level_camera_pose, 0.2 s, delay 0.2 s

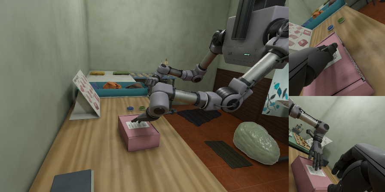R 62 288 990, -23 77 -60, -27 -64 -72, 21, tips 15 29 125, 22 64 126, 5 65 126, -11 40 66, -27 38 59. L 42 403 658, 0 100 0, 39 0 -92, 26, tips 55 -104 74, 30 -143 97, 5 -147 108, -20 -145 98, -44 -123 85. Base. Camera 1256, 2 31 95, 100 -6 0
R515572497477577440473436428021t500500500i500500500m500500500r500500500l500500500 L511601415500600500539500408026t500500500i500500500m500500500r500500500l500500500 B500500500

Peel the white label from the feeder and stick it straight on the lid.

L513607414500600500539500408029m500494493l500499499
